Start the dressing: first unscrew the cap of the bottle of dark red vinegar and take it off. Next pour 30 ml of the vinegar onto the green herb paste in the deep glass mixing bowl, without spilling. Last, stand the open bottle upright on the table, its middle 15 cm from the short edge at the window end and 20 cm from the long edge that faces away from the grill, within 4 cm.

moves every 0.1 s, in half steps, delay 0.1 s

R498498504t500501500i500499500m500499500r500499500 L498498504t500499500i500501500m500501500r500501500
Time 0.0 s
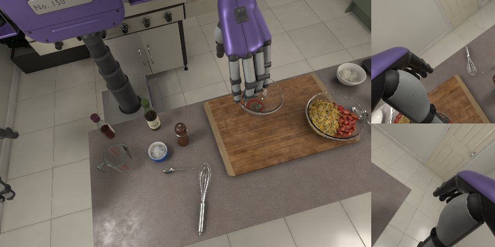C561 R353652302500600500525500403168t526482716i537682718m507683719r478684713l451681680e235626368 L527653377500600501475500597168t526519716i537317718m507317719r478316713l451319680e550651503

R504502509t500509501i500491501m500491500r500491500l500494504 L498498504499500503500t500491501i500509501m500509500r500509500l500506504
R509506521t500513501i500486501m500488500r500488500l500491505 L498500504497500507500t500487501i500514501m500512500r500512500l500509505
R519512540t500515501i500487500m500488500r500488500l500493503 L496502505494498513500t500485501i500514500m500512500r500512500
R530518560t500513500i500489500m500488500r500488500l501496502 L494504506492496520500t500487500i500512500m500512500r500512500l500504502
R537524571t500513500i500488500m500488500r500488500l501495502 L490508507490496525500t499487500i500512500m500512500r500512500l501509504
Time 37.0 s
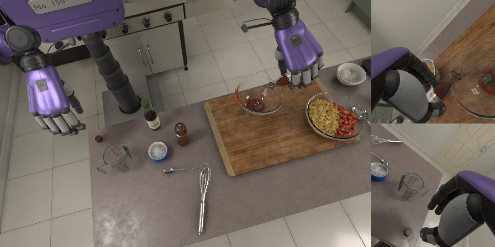C561 R373693363500600500525500403056t526540718i537623720m507623719r478624713l452628691e245606372 L596701406523597511463499593045t527455718i536384719m507383719r478390712l452386691e553650552

hold
hold
hold
hold
hold
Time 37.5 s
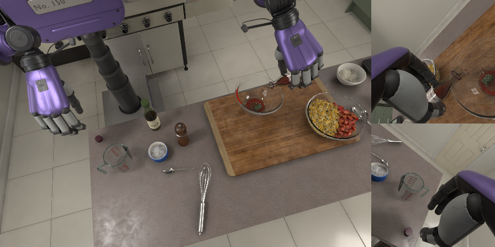C561 R373693363500600500525500403056t526540718i537623720m507623719r478624713l452628691e245606372 L596701406523597511463499593045t527455718i536384719m507383719r478390712l452386691e553650552

hold
hold
hold
hold
hold
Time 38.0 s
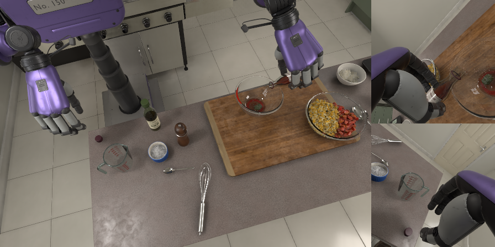C561 R373693363500600500525500403056t526540718i537623720m507623719r478624713l452628691e245606372 L596701406523597511463499593045t527455718i536384719m507383719r478390712l452386691e553650552

hold
hold
hold
hold
hold
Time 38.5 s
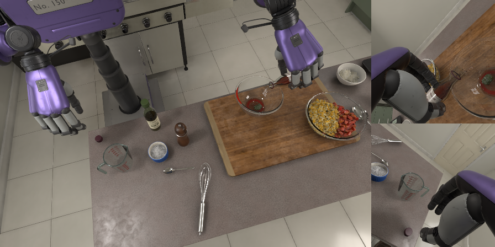C561 R373693363500600500525500403056t526540718i537623720m507623719r478624713l452628691e245606372 L596701406523597511463499593045t527455718i536384719m507383719r478390712l452386691e553650552

hold
hold
hold
hold
hold
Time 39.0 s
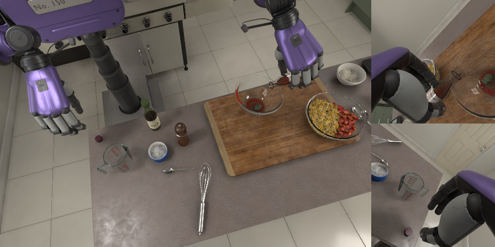C561 R373693363500600500525500403056t526540718i537623720m507623719r478624713l452628691e245606372 L596701406523597511463499593045t527455718i536384719m507383719r478390712l452386691e553650552

hold
hold
hold
hold
hold
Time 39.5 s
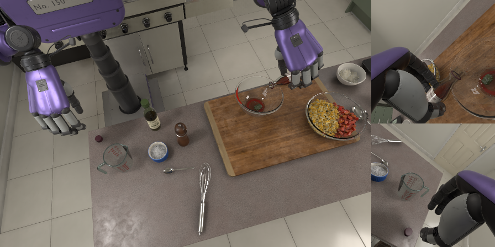C561 R373693363500600500525500403056t526540718i537623720m507623719r478624713l452628691e245606372 L596701406523597511463499593045t527455718i536384719m507383719r478390712l452386691e553650552

hold
hold
hold
hold
hold
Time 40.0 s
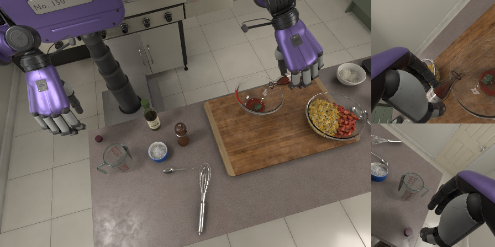C561 R373693363500600500525500403056t526540718i537623720m507623719r478624713l452628691e245606372 L596701406523597511463499593045t527455718i536384719m507383719r478390712l452386691e553650552

hold
hold
hold
hold
hold
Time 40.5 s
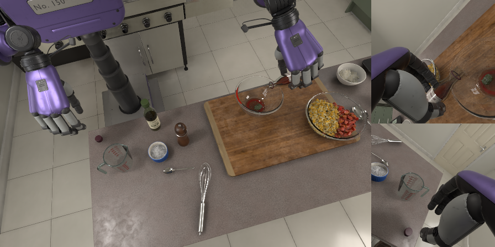C561 R373693363500600500525500403056t526540718i537623720m507623719r478624713l452628691e245606372 L596701406523597511463499593045t527455718i536384719m507383719r478390712l452386691e553650552

hold
hold
hold
hold
hold
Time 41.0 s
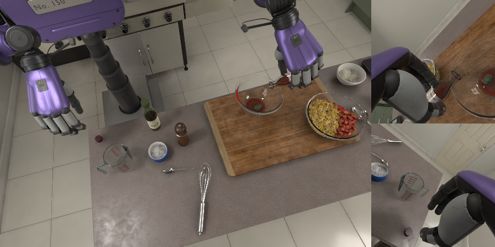C561 R373693363500600500525500403056t526540718i537623720m507623719r478624713l452628691e245606372 L596701406523597511463499593045t527455718i536384719m507383719r478390712l452386691e553650552

hold
hold
hold
hold
hold
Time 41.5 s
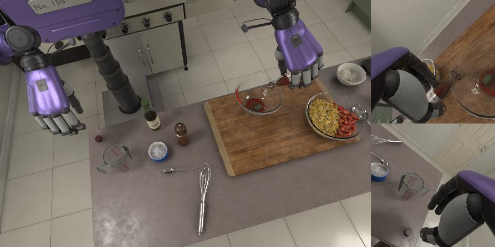C561 R373693363500600500525500403056t526540718i537623720m507623719r478624713l452628691e245606372 L596701406523597511463499593045t527455718i536384719m507383719r478390712l452386691e553650552

hold
hold
hold
hold
hold
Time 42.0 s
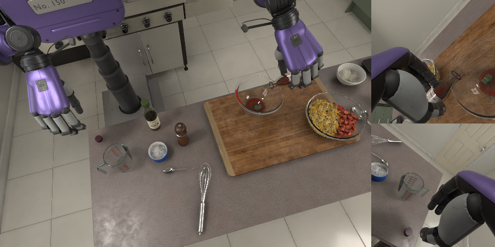C561 R373693363500600500525500403056t526540718i537623720m507623719r478624713l452628691e245606372 L596701406523597511463499593045t527455718i536384719m507383719r478390712l452386691e553650552

hold
hold
hold
hold
hold
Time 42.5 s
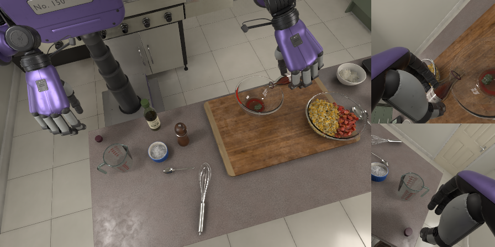C561 R373693363500600500525500403056t526540718i537623720m507623719r478624713l452628691e245606372 L596701406523597511463499593045t527455718i536384719m507383719r478390712l452386691e553650552

hold
hold
hold
hold
hold
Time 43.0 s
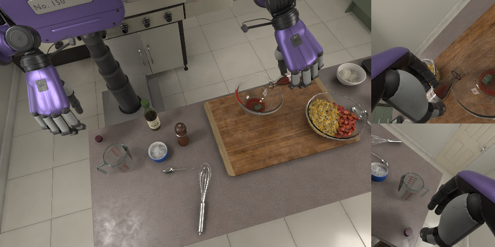C561 R373693363500600500525500403056t526540718i537623720m507623719r478624713l452628691e245606372 L596701406523597511463499593045t527455718i536384719m507383719r478390712l452386691e553650552

hold
hold
hold
hold
hold
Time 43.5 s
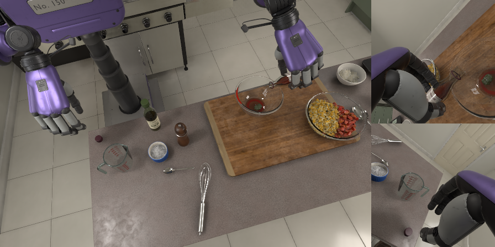C561 R373693363500600500525500403056t526540718i537623720m507623719r478624713l452628691e245606372 L596701406523597511463499593045t527455718i536384719m507383719r478390712l452386691e553650552

hold
hold
hold
hold
hold
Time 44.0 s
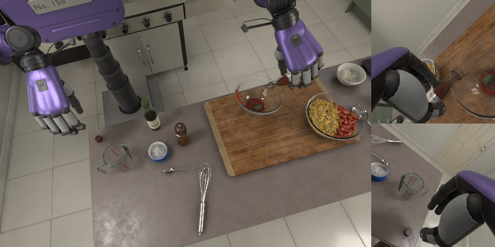C561 R373693363500600500525500403056t526540718i537623720m507623719r478624713l452628691e245606372 L596701406523597511463499593045t527455718i536384719m507383719r478390712l452386691e553650552

hold
hold
hold
hold
hold
